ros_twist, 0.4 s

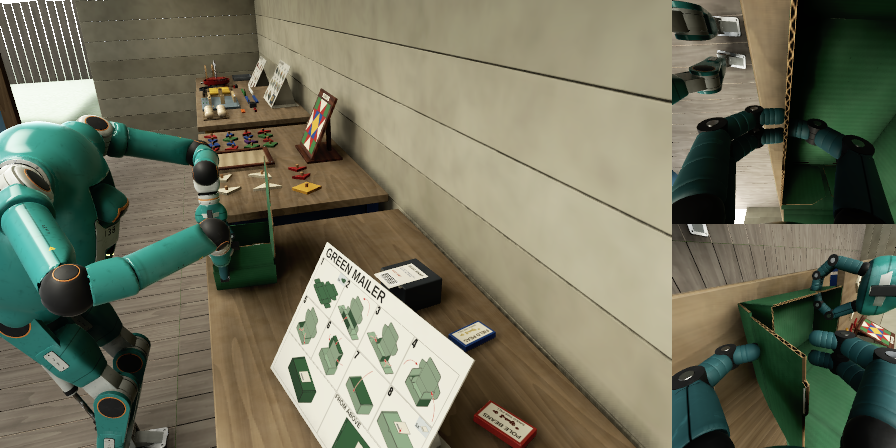R 454 -136 882, -3 75 -66, -2 66 75, 48, tips 0 -33 129, 12 32 131, -12 32 131. L 407 25 824, 1 -16 -99, 100 5 0, 0, tips 0 9 129, 12 -6 130, -12 -5 130. Base. Camera 624 -1299 1500, 10 90 -42, 99 -12 -3

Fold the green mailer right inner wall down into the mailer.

right_twist: {linear: {x: 0.005, y: -0.166, z: 0.015}, angular: {x: -0.22, y: -0.01, z: 0.00}}
right_gripper: {position: 0.041}
right_thumb: {thumb_x: 0.000, thumb_y: 0.008, thumb_z: -0.001}
right_index: {index_x: 0.000, index_y: -0.011, index_z: -0.001}
right_middle: {middle_x: 0.000, middle_y: -0.008, middle_z: -0.001}
left_twist: {linear: {x: 0.000, y: 0.000, z: 0.000}, angular: {x: 0.00, y: 0.00, z: 0.00}}
left_gripper: {position: 0.000}
left_thumb: {thumb_x: 0.000, thumb_y: 0.000, thumb_z: 0.000}
left_index: {index_x: 0.000, index_y: 0.000, index_z: 0.000}
left_middle: {middle_x: 0.000, middle_y: 0.000, middle_z: 0.000}
cmd_vel: {linear: {x: 0.000, y: 0.000}, angular: {z: 0.000}}
